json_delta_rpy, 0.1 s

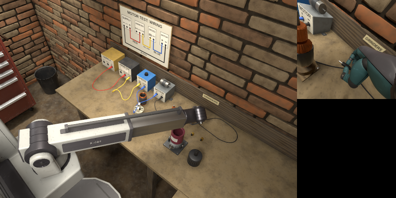R 778 -248 896, -5 17 -98, 95 31 0, 0, tips 18 36 103, 19 58 104, 6 34 82, -8 30 74, -17 31 65. Base. Camera -5 -612 1957, 50 46 -74, 68 -73 1

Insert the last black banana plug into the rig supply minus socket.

{"arm": {"position": {"x": 7.5, "y": 17.4, "z": 16.4}, "rotation": {"roll": 0.0, "pitch": 0.0, "yaw": -3.7}, "middle": {"middle_x": 0.0, "middle_y": 0.0, "middle_z": -1.0}}}
